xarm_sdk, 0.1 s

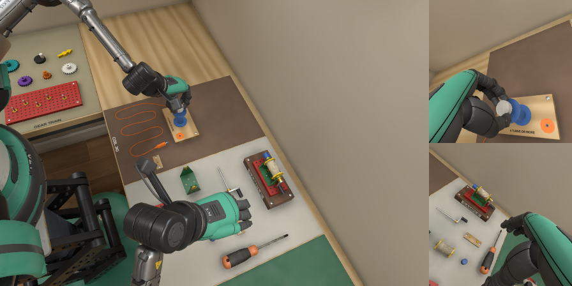R 422 -262 229, 0 0 -100, 100 0 0, 96, tips 15 -12 123, 21 106 124, 4 106 125, -13 107 122, -28 104 102. L 502 121 99, -1 0 -100, -92 -38 1, 18, tips 15 -31 124, 24 -64 126, 5 -64 125, -10 -40 61, -21 -39 56. Base. Camera 331 -373 785, 27 42 -87, 89 -45 6
right.set_servo_cartesian([421.8, -262.3, 228.7, -179.9, -0.1, 90.1])
right.set_gripper_position(850)
right.move_thumb(14.9, -12.0, 123.1)
right.move_index(21.1, 105.6, 124.2)
right.move_middle(3.9, 106.3, 125.3)
right.move_ring(-12.6, 106.7, 121.6)
right.move_little(-28.2, 104.4, 102.2)
left.set_servo_cartesian([502.0, 120.9, 98.9, 179.7, 0.4, -67.4])
left.set_gripper_position(162)
left.move_thumb(15.4, -30.6, 123.7)
left.move_index(24.1, -63.7, 125.8)
left.move_middle(5.4, -64.0, 124.9)
left.move_ring(-9.7, -40.0, 61.4)
left.move_little(-20.6, -39.3, 55.7)
base.move(0.0, 0.0, 0.0)

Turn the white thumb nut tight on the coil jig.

right.set_servo_cartesian([421.6, -262.3, 228.7, -179.9, 0.0, 90.0])
left.set_servo_cartesian([501.7, 121.6, 98.6, 179.3, -0.2, -92.4])
left.set_gripper_position(31)
left.move_thumb(18.3, -58.4, 111.8)
left.move_index(21.3, -47.2, 120.4)
left.move_middle(5.2, -50.0, 119.0)
left.move_ring(-9.7, -40.0, 58.4)
left.move_little(-20.1, -40.0, 54.4)
